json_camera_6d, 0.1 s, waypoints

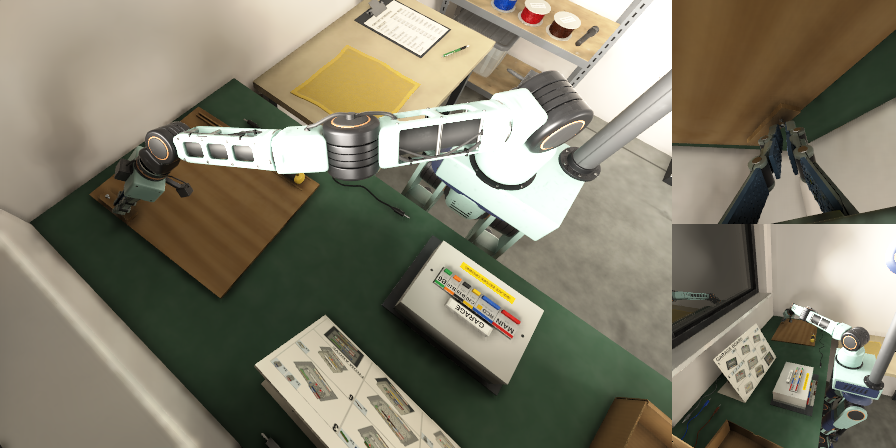R -516 -46 773, -72 39 57, 17 90 -41, 8. Base. Camera 755, 6 -42 -91
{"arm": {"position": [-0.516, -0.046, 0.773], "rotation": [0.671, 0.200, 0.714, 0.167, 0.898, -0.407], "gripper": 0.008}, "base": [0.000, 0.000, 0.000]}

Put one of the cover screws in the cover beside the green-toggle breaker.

{"arm": {"position": [-0.514, -0.058, 0.746], "rotation": [0.675, 0.199, 0.711, 0.168, 0.896, -0.410], "gripper": 0.000}, "base": [0.000, 0.000, 0.000]}
